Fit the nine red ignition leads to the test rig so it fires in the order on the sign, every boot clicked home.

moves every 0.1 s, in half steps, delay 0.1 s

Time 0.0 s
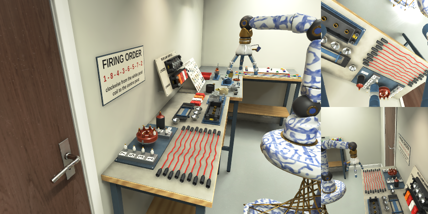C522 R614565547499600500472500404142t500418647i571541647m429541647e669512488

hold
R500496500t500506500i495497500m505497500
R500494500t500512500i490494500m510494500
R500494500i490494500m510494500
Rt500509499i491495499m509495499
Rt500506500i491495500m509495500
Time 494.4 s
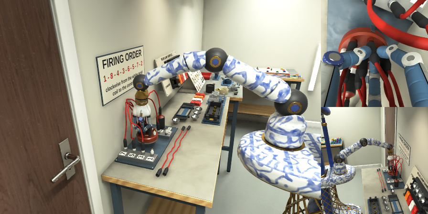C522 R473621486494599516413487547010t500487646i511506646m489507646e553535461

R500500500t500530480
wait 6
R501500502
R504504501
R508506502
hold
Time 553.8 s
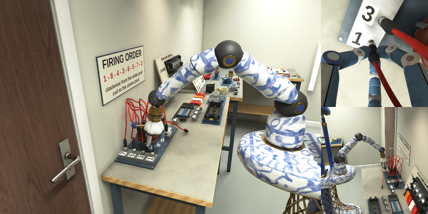C522 R486633466487599510538496593010t500485646i511506647m490507646e557527435

Rt500517491i477487484m522487485
Ri478488485
Rt500515492i479488486m520488487
Rt500508497i490494495m510494495
Rt500499500i499500500m501500500
Ri501500500m499500500
Rt500499499i501501499m499501499
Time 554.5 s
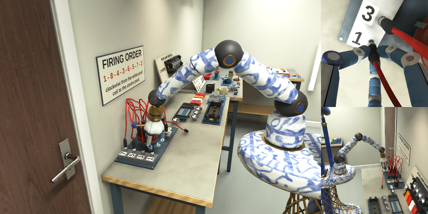C522 R486633466487599510538496593012t500484647i512506648m489507647e557527435

Rt500498499i502501499m499501499
Rt500497500i503501499m498501499
Rt500493500i508504499m493503499
Rt500495501i507504500m492503500
Rt500497500i505503500m495502500
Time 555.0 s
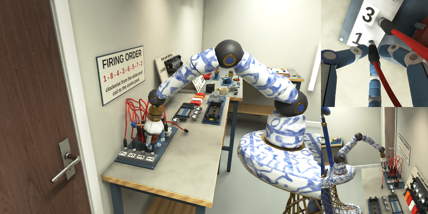C522 R486633466487599510538496593020t500480646i515508647m485509646e557526435

hold
hold
hold
R501492498
R501482496
R499468483
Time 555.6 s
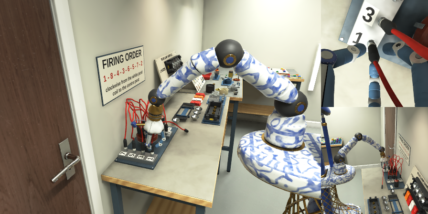C522 R486632465487599510538496593030t500477646i520511647m480511646e557526435

R495458467
R502452451502496501500
R517454440502492499500
R544460448502482499500
R569468468503470497500
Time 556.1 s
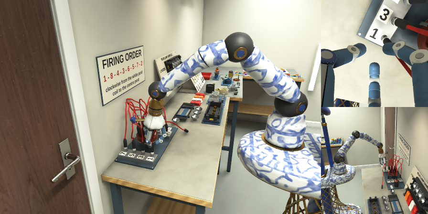C522 R488621454486598510534495594030t500477646i520511647m480511646e563520430

R581476492505456495500
R580484512507448491500
R571492527508442488500
R562498536508440486500
R551500541508440486500
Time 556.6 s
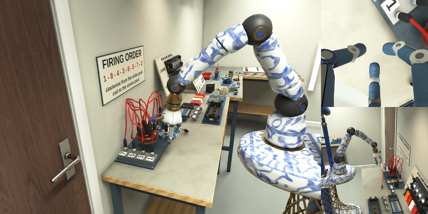C522 R507617455487599510491488599030t500477646i520511647m480511646e577507432

R539504544511442484500
R532506547511442482500
R528506547511442482500
R529506550511442482500
R527506551512442480500
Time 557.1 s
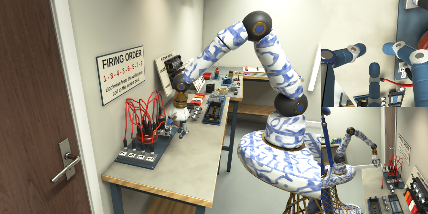C522 R517618467494599515440484579030t500477646i520511647m480511646e580505439

R525504551510444480500
R525504551508444479500
R525504551508444477500
R525502551507442477500
R523502550505442476500
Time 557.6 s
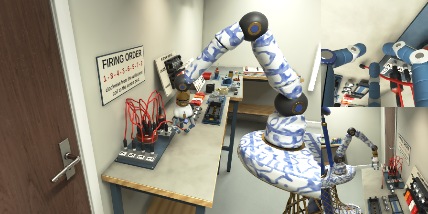C522 R524619481503597523408494538030t500477646i520511647m480511646e579505445

R523500552505444476500
R520502554505444474500
R516504552505444474500
R514508554503446474500
R509510557501446473500
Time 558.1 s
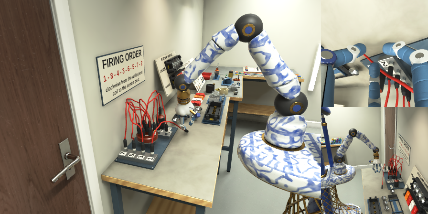C522 R529620495511595531402515488030t500477646i520511647m480511646e577506451

R504514559502446471500
R503520563500448471500
R501532571499450473500
R497546582498454477500
R495548576499464481500
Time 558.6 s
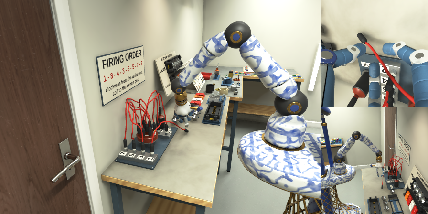C522 R530625512518591538424537446030t500477646i520511647m480511646e571512459

R496538557500474485500
R497520532502484492500
R499508512
hold
hold
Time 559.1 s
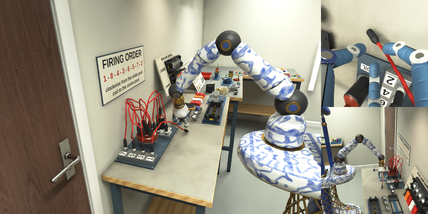C522 R530632523520589541438544435030t500477646i520511647m480511646e566520467

R500500500
R501508504
R506520510
R510534517502500501500
R512544522504500501500
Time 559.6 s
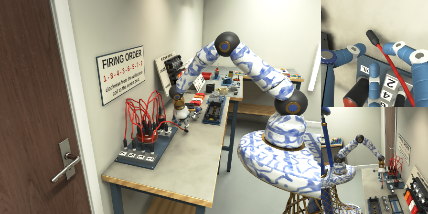C522 R530635524520589541438544435030t500477646i520511647m480511646e565521467

R510546522504500501500
R509540519504500501500
R508532515
R506522510
R504514507
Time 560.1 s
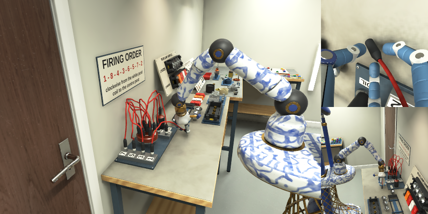C522 R532645529520588544438546436030t500477646i520511647m480511646e560528469

R503510505
hold
hold
hold
Rt500504500i495498500m504498500
hold
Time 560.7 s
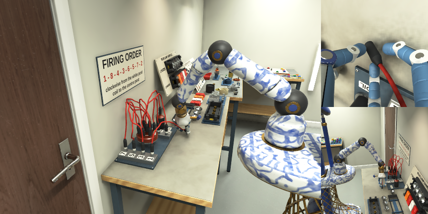C522 R533647530519588544438546436030t500477646i520511647m480511646e560529470

Ri495498500m504498500
Rt500504500i495497499m504498500
Rt500504500i495497499m504498500
Ri496497500m504498500
Rt500504500i496498500m504497500
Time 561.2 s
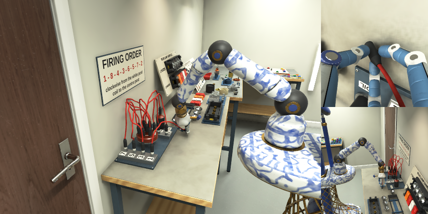C522 R533647530519588544438545436016t500483646i513508646m485509647e560529470

Rt500505498i493496496m508495496
Rt500517491i479488485m522487485
Rt500526482i468482471m533481471
Rt500528480i466482469m534481469
Rt500527481i467482471m533481470
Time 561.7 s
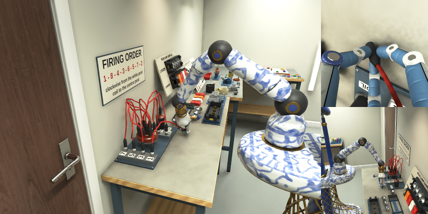C522 R533647530519588544438546436011t500486645i511505645m488507645e560529470

Rt500526483
hold
hold
R499488496499500504500
R498474491498502506500
R496456478495506511500
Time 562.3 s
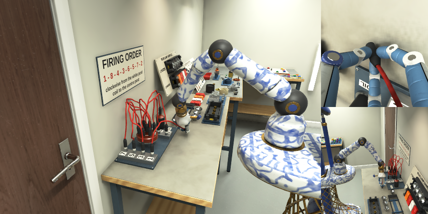C522 R532645529518588543437544436010t500487645i511505645m488507645e560529470

R491444466492510514500
R486438448486512519500
R481436436483516524500
R476440424482518528500i467483472
R473444420482520528500
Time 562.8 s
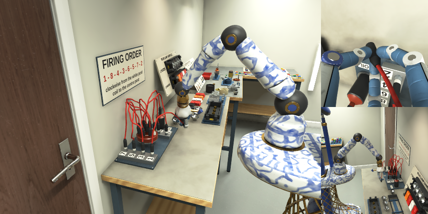C522 R529631517507594533424526440010t500487645i511505645m488507645e571516467

R463448419480520527500
R456450421477520529500
R444456426475520528500
R434460431476520526500
R427468442477518523500
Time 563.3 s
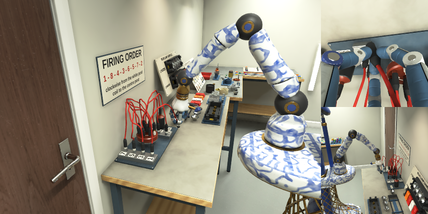C522 R517618496486598516412496452010t500487645i511506645m488507645e582506463

R423474455480516519500
R423480472485512515500
R423488484488508511500
R432496499491504508500
R442502513495502505500
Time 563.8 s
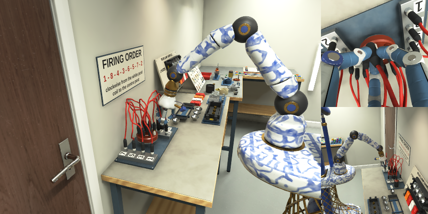C522 R498613487474597505409478465010t500487645i511506645m488507645e579508465

R457504521499502504500i466484471
R469506522
R480506519
R488504513
hold
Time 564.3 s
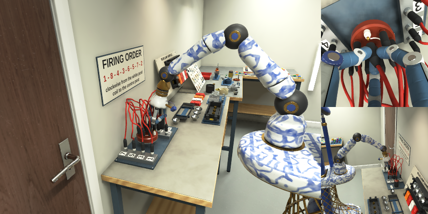C522 R489614492473596504409476466010t500487645i511506645m488507645e573514469

hold
Rt500526483i467481471
hold
R500502500
R502510501
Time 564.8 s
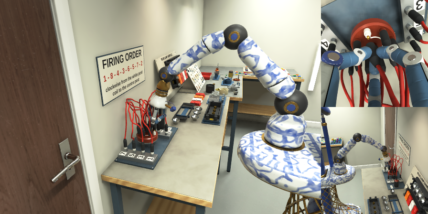C522 R488614492473596504409476466010t500487645i511505645m488507645e572515469

R504518501500498500500
R503524503
R502524501
R502522501499500498500
R503520503500500494500
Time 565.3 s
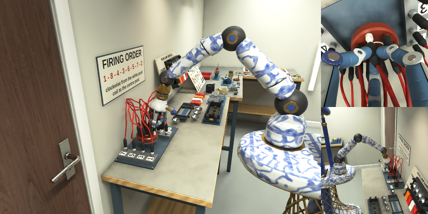C522 R489619493473596504410476465010t500487645i511505645m488507645e571516470

R503516505501500490500
R503512505501500488500
hold
hold
hold
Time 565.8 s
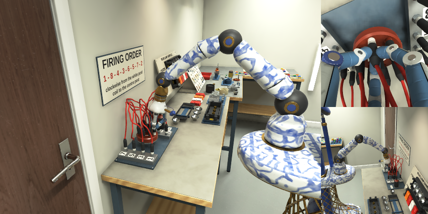C522 R489621493479598504408481465010t500487645i511505644m489508645e568519470

R503518505
R503528505
R503534505
R503540505
R503534505
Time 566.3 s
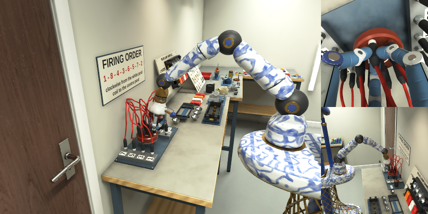C522 R489624493478598504408481465009t500487644i511505644m488508645e567520470

Ri468482473
hold
hold
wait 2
R501520502
R499510502t500521488i472484480m529481478
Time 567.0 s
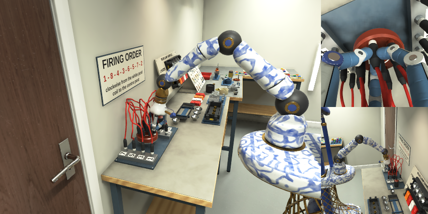C522 R489624493478597504408481465010t500488644i510506643m488509644e567520471

R498500501t500518490i475486484m526483482
R498492501t500516491i477487486m523485484
R498492501501500498500t500515492i479489487m522486486
Rt500515492i480490488m521487487
Rt500515492i481491488m520488487
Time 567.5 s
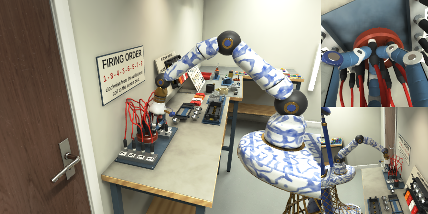C522 R489623493480598504408483465011t500486646i511505645m488507645e567521470

Rt500514492i481491489m519489488
Rt500511494i486493492m514492491
Rt500504499i495498498m505497498
Rt500499500i500501500m499500500
Ri501501500m499501500
Rt500499499i501501499m499501499
Rt500498499i501501499m498501499
Rt500495500i504503500m495503500
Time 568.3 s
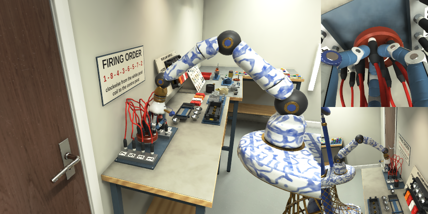C522 R488622493480598504408483465016t500483646i514506645m486508646e567520470

Rt500495501i505505501
Rt500496501m496502501
hold
hold
Rm499501500
hold
